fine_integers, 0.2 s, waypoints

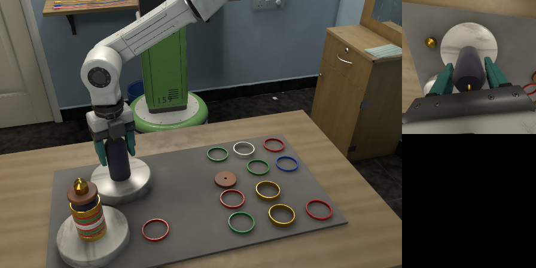R 748 -214 104, 0 0 -100, -32 95 0, 61. Base. Camera 1478 -161 669, -79 17 -58, 21 98 -1
74829,-21425,10414,5138,-30977,-8,6112,0,0,0

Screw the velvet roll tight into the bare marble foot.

74766,-21392,10372,11847,-29076,-4,6112,5,1,0
